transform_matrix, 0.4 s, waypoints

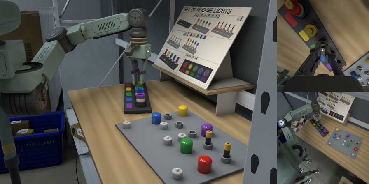R 632 160 77, 0 0 -100, 73 -68 0, 11. Base. Camera 426 -828 376, 19 92 -33, 98 -20 -1
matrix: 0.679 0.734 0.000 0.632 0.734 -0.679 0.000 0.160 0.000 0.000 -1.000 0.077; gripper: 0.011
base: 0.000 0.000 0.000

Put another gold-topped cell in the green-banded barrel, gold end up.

matrix: 0.679 0.734 -0.001 0.632 0.734 -0.679 0.000 0.160 -0.001 -0.001 -1.000 0.076; gripper: 0.026
